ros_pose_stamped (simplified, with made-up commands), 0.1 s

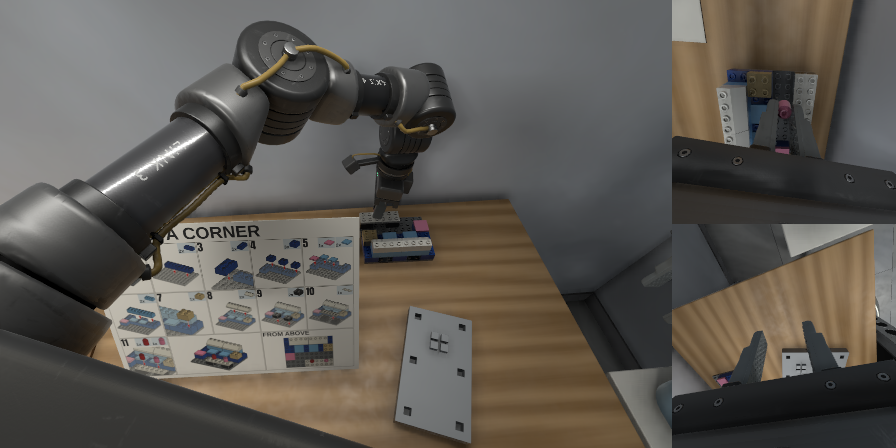R 420 -359 242, 0 0 -100, -97 -22 0, 42. L 600 50 96, -2 12 -99, 99 14 -1, 14. Base. Head 15 52. Camera 123 20 644, 59 16 -79, 26 -97 0
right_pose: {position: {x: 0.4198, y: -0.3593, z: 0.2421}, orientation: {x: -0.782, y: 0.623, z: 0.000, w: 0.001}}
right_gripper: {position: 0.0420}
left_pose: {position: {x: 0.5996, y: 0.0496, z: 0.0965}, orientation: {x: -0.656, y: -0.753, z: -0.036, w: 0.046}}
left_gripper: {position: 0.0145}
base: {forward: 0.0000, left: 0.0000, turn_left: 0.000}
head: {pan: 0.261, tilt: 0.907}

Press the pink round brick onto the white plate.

right_pose: {position: {x: 0.4195, y: -0.3597, z: 0.2420}, orientation: {x: -0.782, y: 0.623, z: 0.000, w: 0.001}}
left_pose: {position: {x: 0.6169, y: 0.0633, z: 0.0783}, orientation: {x: -0.591, y: -0.805, z: -0.036, w: 0.047}}
left_gripper: {position: 0.0000}
base: {forward: 0.0000, left: 0.0000, turn_left: -0.001}
